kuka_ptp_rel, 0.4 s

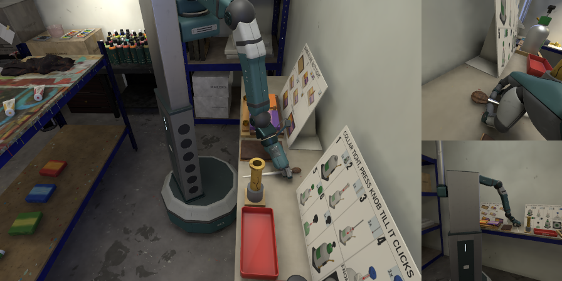R joints 85 93 71 -27 42, 152 -617 -4, 42 -19 -89, -45 -89 -2, 5, tips 17 32 106, 19 58 108, 7 45 63. Torso joints 898. Base. Camera -360 -1125 735, 29 72 -64, 91 -42 -6

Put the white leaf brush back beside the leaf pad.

GRIP(19.8)
SET_thumb({thumb_x 0.5, thumb_y -5.7, thumb_z -0.6})
SET_index({index_x -0.9, index_y 4.8, index_z -0.1})
SET_middle({middle_x 0.0, middle_y -0.5, middle_z 8.6})
